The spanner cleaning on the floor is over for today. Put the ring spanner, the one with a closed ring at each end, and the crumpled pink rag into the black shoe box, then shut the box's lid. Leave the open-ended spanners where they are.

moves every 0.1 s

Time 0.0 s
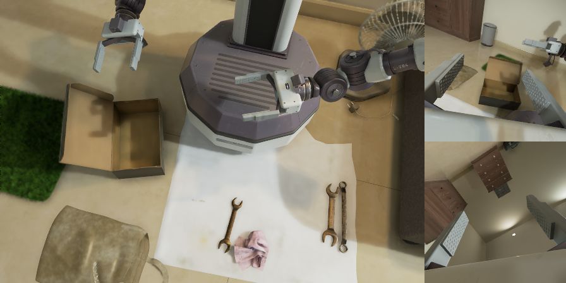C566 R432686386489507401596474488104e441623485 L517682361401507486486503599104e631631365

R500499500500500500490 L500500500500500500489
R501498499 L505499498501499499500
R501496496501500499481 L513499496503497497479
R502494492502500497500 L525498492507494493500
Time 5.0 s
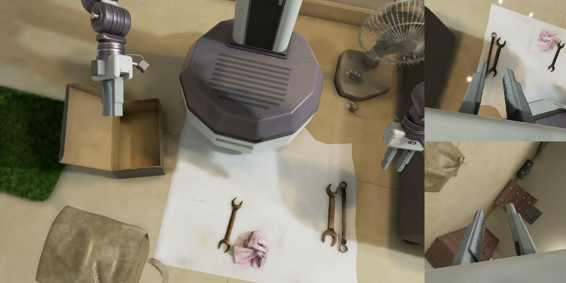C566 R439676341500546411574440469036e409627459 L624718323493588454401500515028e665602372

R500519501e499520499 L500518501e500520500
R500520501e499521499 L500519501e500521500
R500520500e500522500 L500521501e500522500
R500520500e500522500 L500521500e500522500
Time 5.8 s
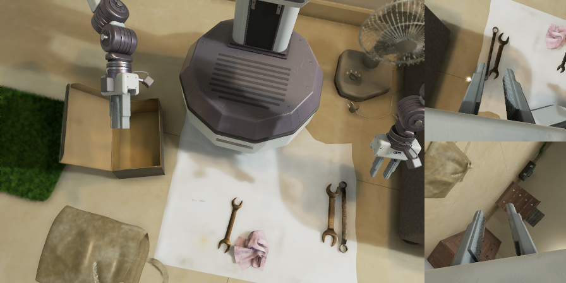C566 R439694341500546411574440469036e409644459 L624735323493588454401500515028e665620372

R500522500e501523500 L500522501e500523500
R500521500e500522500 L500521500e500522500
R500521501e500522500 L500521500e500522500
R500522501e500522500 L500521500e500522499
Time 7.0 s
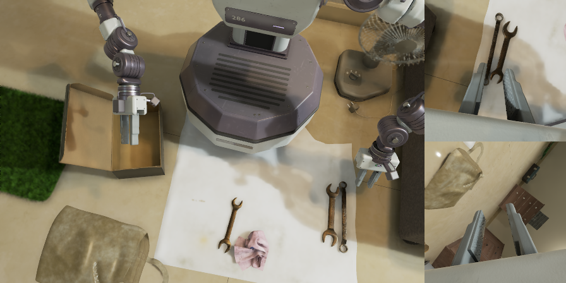C566 R439721341500546411574440469036e409672459 L624763323493588454401500515028e665647372

R500522500e500523500 L500521500e500523500
R500522500e500523499 L500522501e500523500
R500521500e500522499 L500521501e500522500
R500521500e500521500 L500521500e500522500
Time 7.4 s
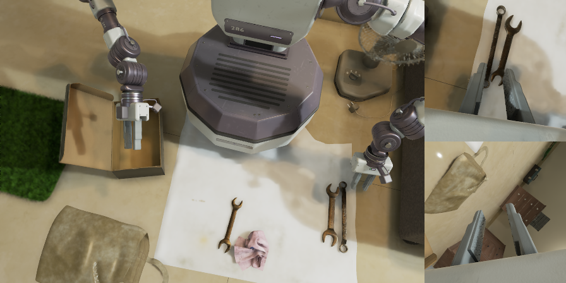C566 R439730341500546411574440469036e409681459 L624772323493588454401500515028e665656372

R500519500e500520500 L500519500e500520500
R500520501e500520500 L500520500e500521499
R500520501e500521500 L500519500e500521500
R500521501e500522500 L500521501e500522500
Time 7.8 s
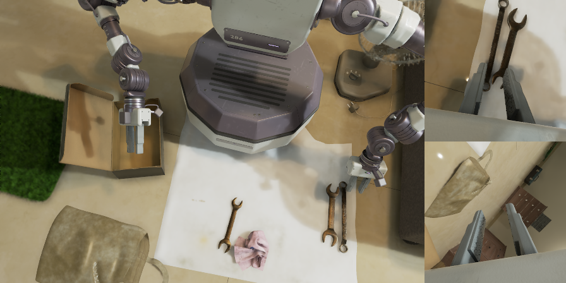C566 R439738341500546411574440469036e409690459 L624780323493588454401500515028e665665372

R500521500e499522499 L500521501e500522500
R500518500e498519499 L500518500e501520501
R500514500e497516499 L500514500e501517502
R500511500e498512499 L500510500e501513501
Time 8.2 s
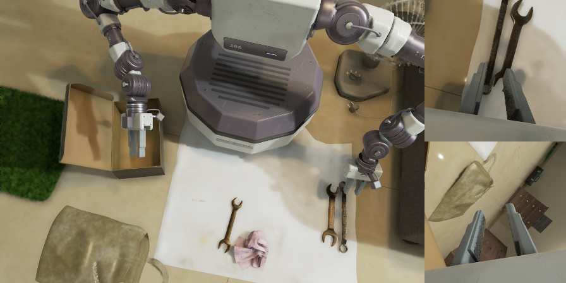C566 R439746341500546411574440469036e408698459 L624788323493588454401500515028e666673372

R500508500e500509500 L500507500e500509500
Re500504500 L500504499
L500502500
hold
hold
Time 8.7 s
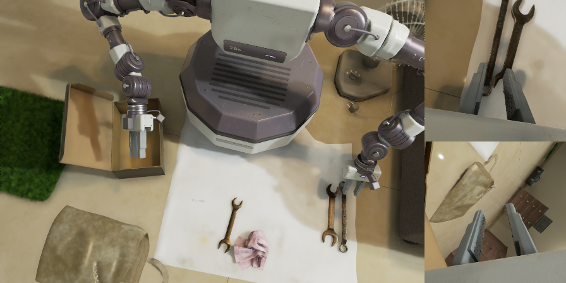C566 R439747341500546411574440469036e408700459 L624789323493588454401500515028e666675372

L500507496
L500515492500499500500
L500524487
L500529486
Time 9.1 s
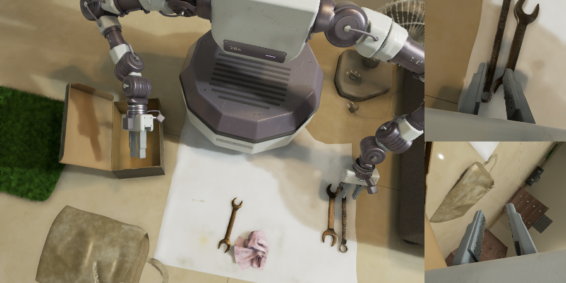C566 R439747341500546411574440469036e408700459 L624795320493588454401500515028e664680369

L500528489
L500523493
L500518497
L500515499
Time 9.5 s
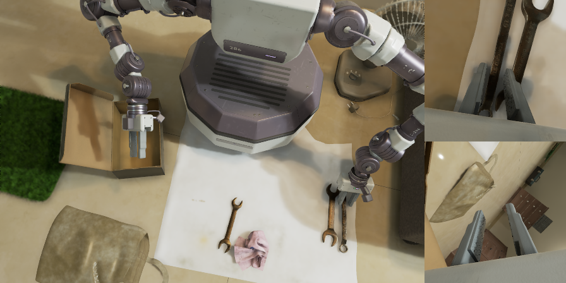C566 R439747341500546411574440469036e408700459 L624805316493588454401500515028e660688366

L500508500
L500502500
hold
L500500500499500500472
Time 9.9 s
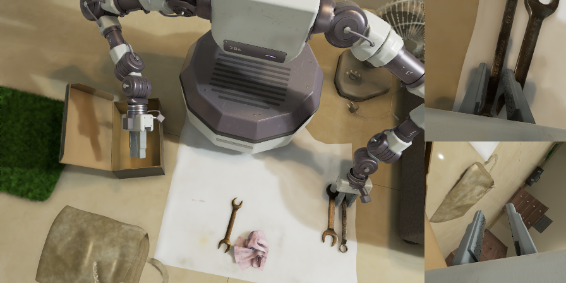C566 R439747341500546411574440469036e408700459 L624807316493588454401500515028e659690366

hold
hold
hold
hold
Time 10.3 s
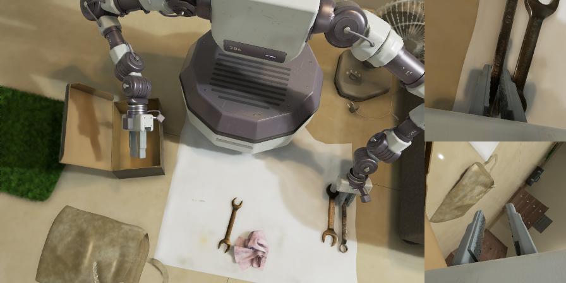C566 R439747341500546411574440469036e408700459 L624808316493588453401500515015e659690366

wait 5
L500499499
hold
hold
hold
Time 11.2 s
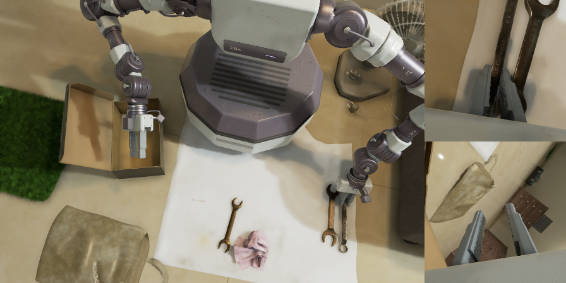C566 R439747341500546411574440469036e408700459 L624808316493588453401500515014e659690366

L500489500
R500500500501501499500 L499477500
R505501500503501498500 L497465499500501500500
R511501498505502496500 L491458500499503499500
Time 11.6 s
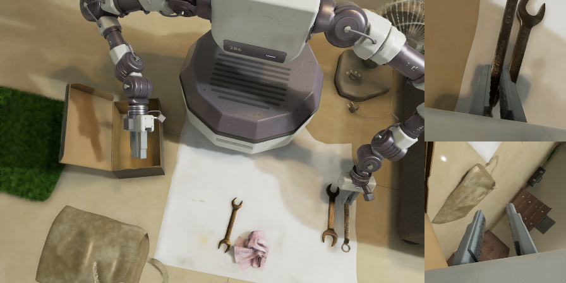C566 R441748341499548412573440466036e408700458 L623798316493588454401500516014e661684367

R518501496508504494500 L478459501498508498500
R523503496510506492500 L463467501497514498500
R528503496512506491500 L454477501497517498500
R530503495513506490500 L451482502496518497500
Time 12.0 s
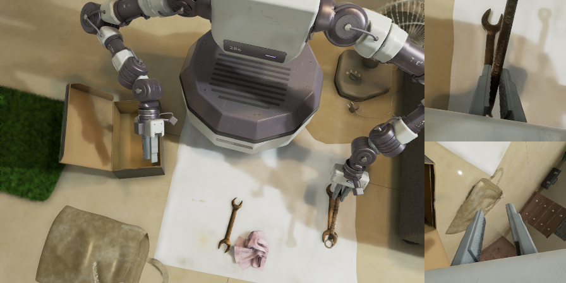C566 R451749339499561421562438452036e408705449 L608785317487587453406505535014e663679368

R525502496512505492500 L456486503496516497500
R521502497510505493500 L463489503497514498500e492507488
R519502498509505493500 L466490502498513498500
R519503498510504493500 L465490502498513498500
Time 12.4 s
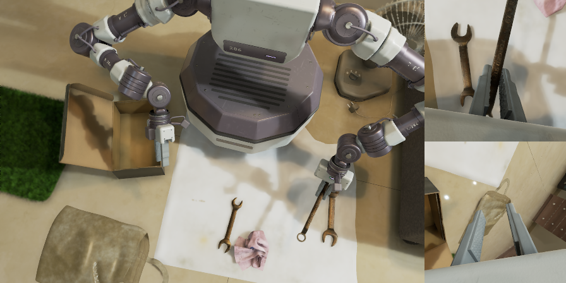C566 R460749337501571429552439440036e404703424 L592781318481586453416510553014e660682363

R520503498511504493500 L463489504497513498500
R520503497511505493500 L462489505497514498500
R523503497512506492500e517473430 L457489506496516498500
R528503497514507491500e518465432 L450488507496518498500
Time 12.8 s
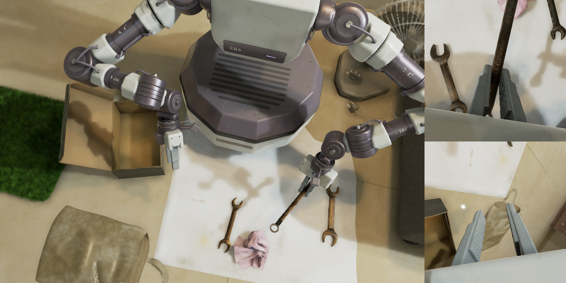C566 R470750335504580440540444428036e409695395 L575777320473585454429515569014e655687357

R529502496515507491500e520465442 L447488509496518497500
R530502497515507490500e521470456 L447488510496518497500
R532501497515507490500e518472463 L446488512496519497500
R532501497514507490500e518474469 L447489512496519497500
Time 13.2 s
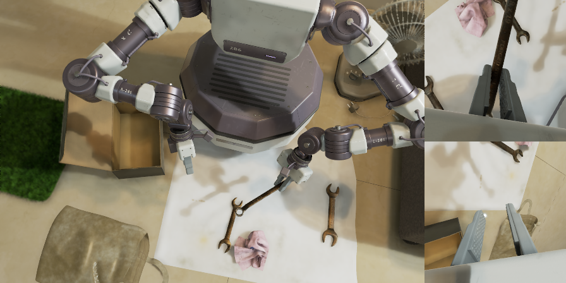C566 R483751334511590457525456414036e417682374 L553773324466584458451522584014e643693345

R533501496514507490500e517476473 L446490513497519497500
R534503497513506490500e518479477 L446491514497518497500
R533507499510504492500e519488480 L449491514497517497500
R531512501506503495500 L453492513497516498500
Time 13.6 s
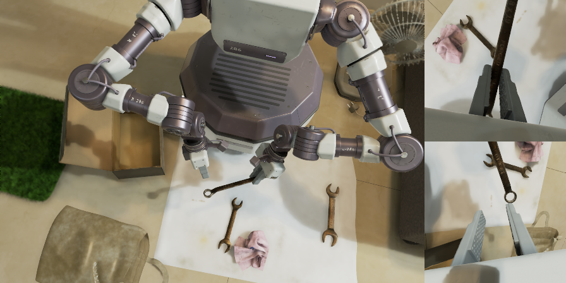C566 R496754333519594471514468406036e425673364 L531769330459584464476528593014e621696331

R524513502503502497500 L464493510497513498500
R517511502 L475495507498509499500
R508506501 L487496504
R503502501
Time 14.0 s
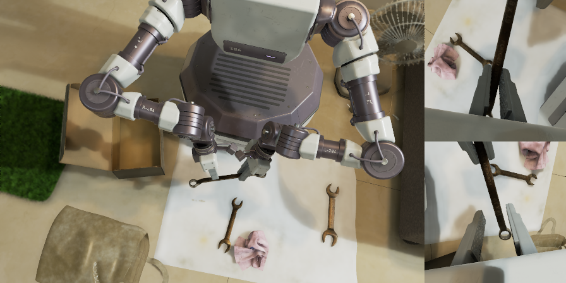C566 R502758333520594472512470405036e431677360 L522768332457584467486530594014e608696326

L499498501500500500500
L500498500
hold
hold
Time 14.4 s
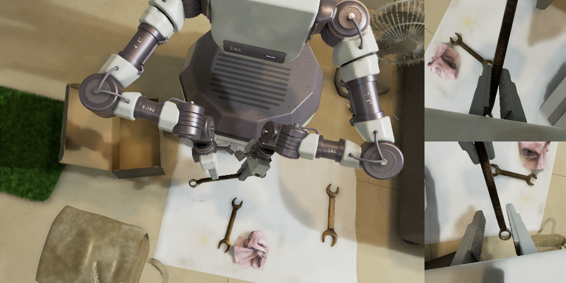C566 R502758333520594472512470405036e430677360 L522768332457584467487530594014e607695325

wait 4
R504505499
R508512497500499501497
R511518495
R512519494
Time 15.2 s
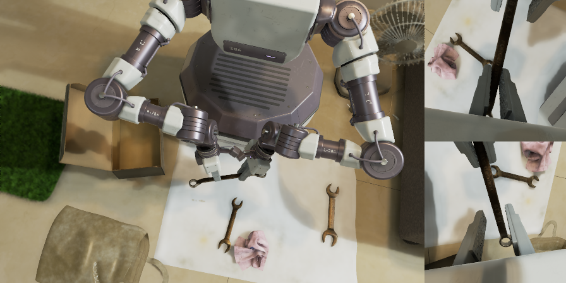C566 R505762332520594473513470406033e433681359 L522768332457584467487530594014e607695325

R509518494
R506514496
R502508498
hold
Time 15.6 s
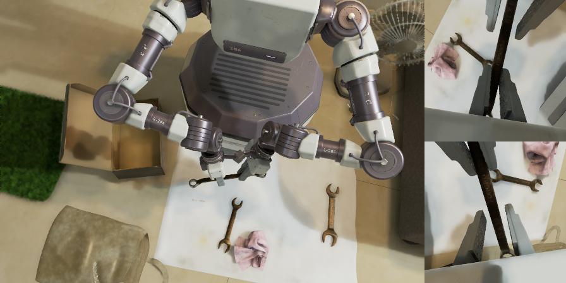C566 R508769330519594473513470406033e436686359 L522768332457584467487530594014e607695325

hold
R500499500500499500467
hold
hold
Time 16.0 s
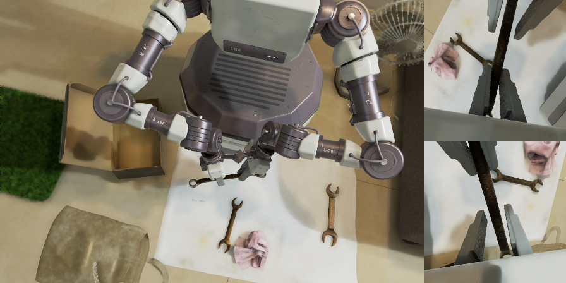C566 R507769330520594473514470406027e436686359 L522768332457584467487530594014e607695325

hold
hold
hold
hold
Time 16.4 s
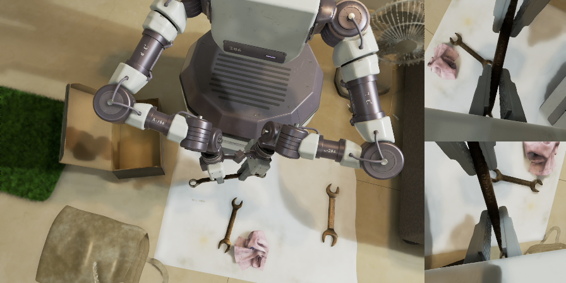C566 R507769330520594473514470406015e436686359 L522768332457584467487530594014e607695325

hold
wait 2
L500499500500500500535
hold
hold
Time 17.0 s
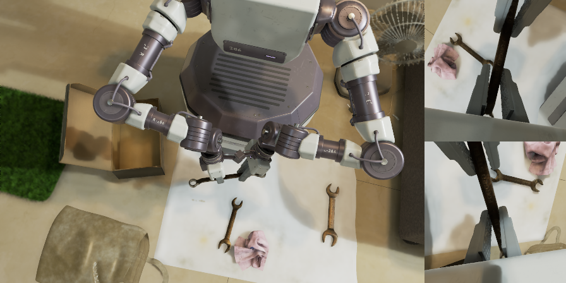C566 R507769330520594473514470406015e436686359 L522768332457584467487530594022e607695325

hold
hold
hold
hold
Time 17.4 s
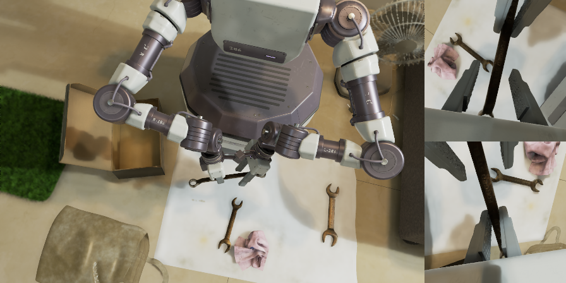C566 R507769330520594473514470406015e436686359 L522768332457584467487530594050e607695325

hold
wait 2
L502494502500500500504
L505487505
R496499503500502499500 L511479506500499500512
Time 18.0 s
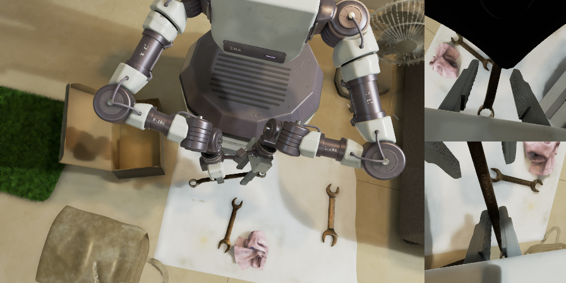C566 R507769330520594473514470406015e436686359 L524765333457584467487530595055e607693324

R488499508501506499500 L521472504501496501500
R477500516502510498500 L530479494504492501515
R467501523503514498500 L536497480507488502500e555490518
R459502529504516498500 L539511470508485503515e567501531
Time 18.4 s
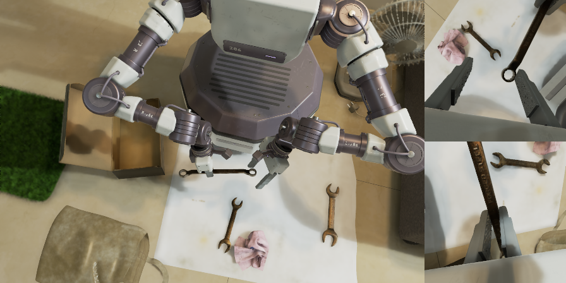C566 R497769337518595473498473404015e428686365 L536760329459585468474523594074e617685325

R457502531505518498500 L539516465508484504500e561503534
R455502532505519498500 L539517464508484504514e548501531
R455502531505519498500 L539518465508484504500e537497525
R456502531505518498500 L538517466508484504513e527495520
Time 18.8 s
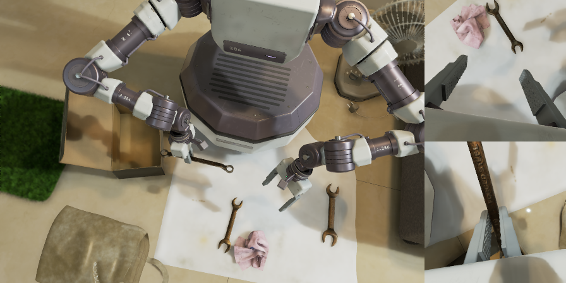C566 R478771350513596475471480406015e414685379 L552768314462587469452510587093e638685337

R456502531505518498500 L536516468507485504500e519496516
R456502531505518497500 L530513473506487503508
R456503532505518497500 L522510481504491502500
R456503532505519498500e478487551 L513505488502494501500
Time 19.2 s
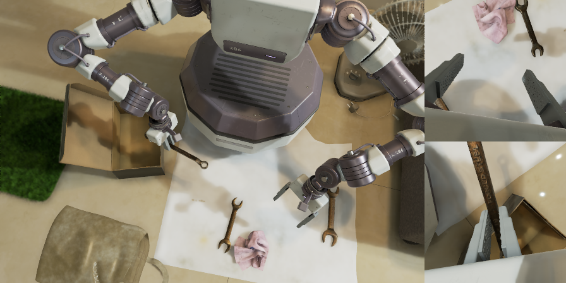C566 R460772363511597479447488416015e402682400 L564773304463588470438501578104e644684342

R455503532505519498500e482484552 L506502495
R456502531504518498500
R455503532504519498500 L500499500500500500500
R457503531505518498500
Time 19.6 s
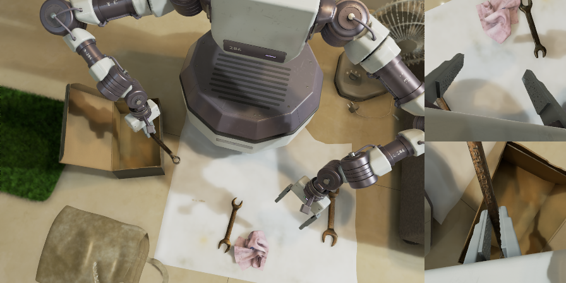C566 R441774376509598483426495433015e395675422 L564773303464588470437500577104e644683343

R458503530505517498500
R465503525504515498500
R473502519502512499500
R484500512501507499500
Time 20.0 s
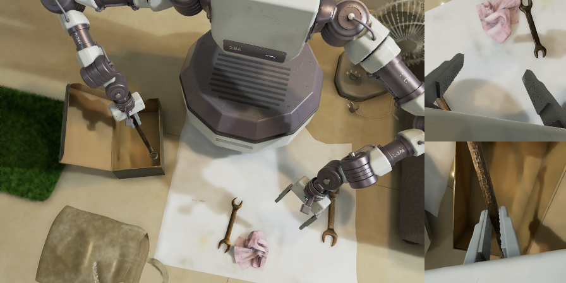C566 R428775386508599486414500449015e394670437 L564773303464588470437500577104e644683343

R493499505501503500500
hold
hold
hold
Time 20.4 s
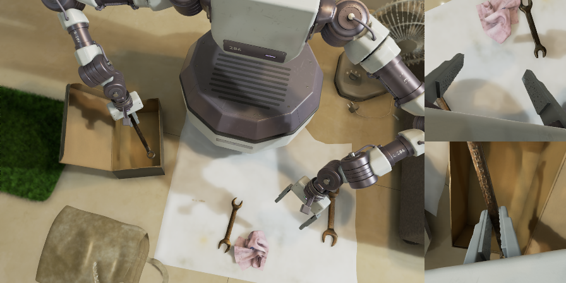C566 R427775386508599487413501450015e394669438 L564773303464588470437500577104e644683343

R498508501
R497519501499499500500
R497530501
R498536500
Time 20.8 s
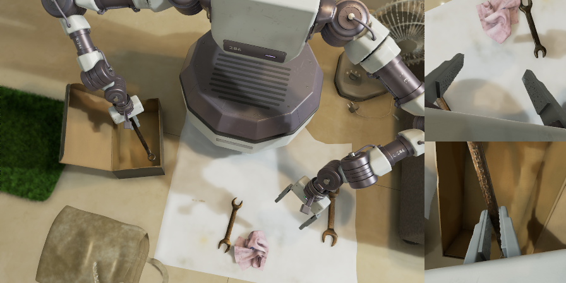C566 R426785386508599487414500449015e394672436 L564773303464588470437500577104e644683343

R499541501
R500540500
R500536500e504520482
R500531500
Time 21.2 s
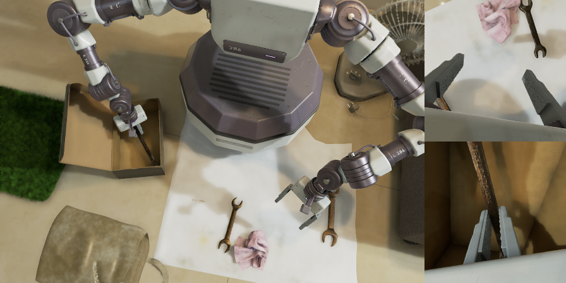C566 R426801387508599487414500449015e396681430 L564773303464588470437500577104e644683343

R499523500
R500516501500499500519
R500508500
hold
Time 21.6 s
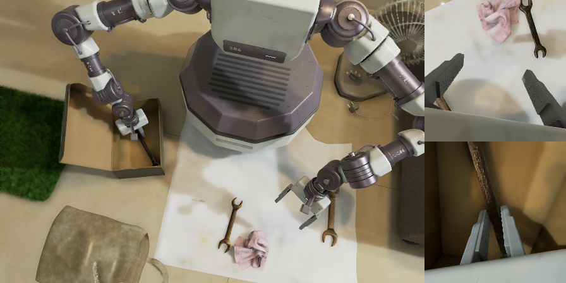C566 R426807387508599487414500449024e397686426 L564773303464588470437500577104e644684343

hold
hold
hold
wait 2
R500489500
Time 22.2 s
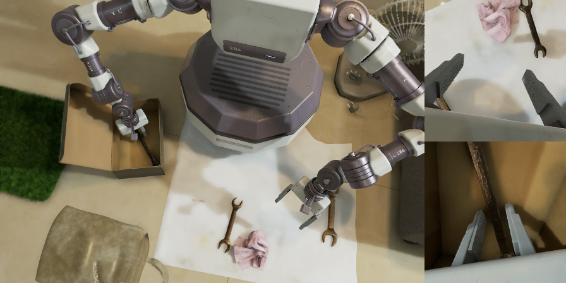C566 R426807387508599487414501449034e397686426 L564773303464588470437500577104e644684343

R500478500
R500464500
R501455500500500500503
R501447499500500500503
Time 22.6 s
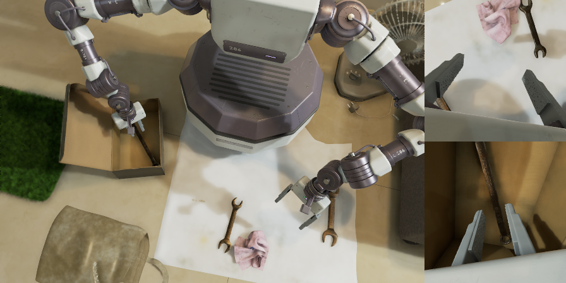C566 R426791387508599487414500449036e395678432 L564773303464588470437500577104e644684343

R503446498500501500504
R511451489499501500500
R522459479498501499504
R532475469497502498500
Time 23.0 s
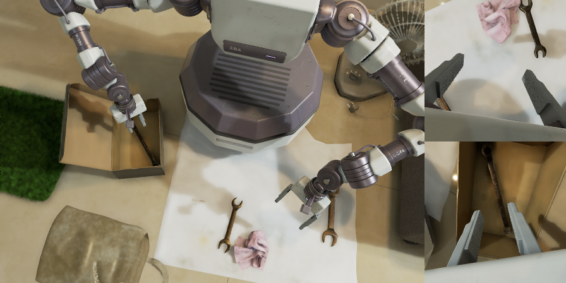C566 R432773381509598484413500450042e394671435 L564773303464588470437500577104e644684343

R539489463496502498503e502511457
R541497460495502498500
R542498460495502498503
R542499461495503498500
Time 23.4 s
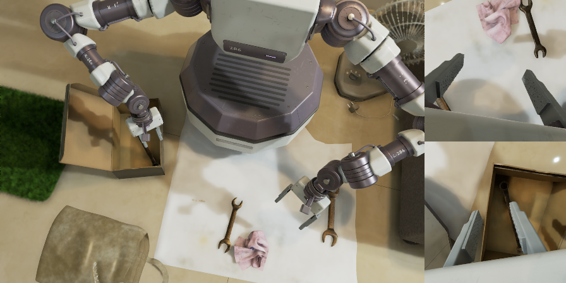C566 R449771365511597478412499453048e396676417 L564773303464588470437500577104e644684343

R542500460495503498503
R541500460495503498500
R541501461495502498504e522513451
R542501461495502498500e525512452
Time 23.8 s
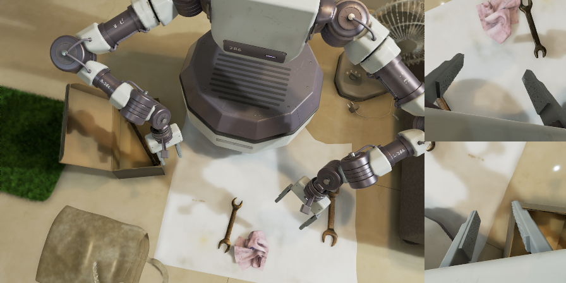C566 R466772348512595471410498456055e403683396 L564773303464588470437500577104e644683343

R541502461495502498504e527513456
R541503461495503497500e529514460
R541504462495503497503
R542504461495502498500
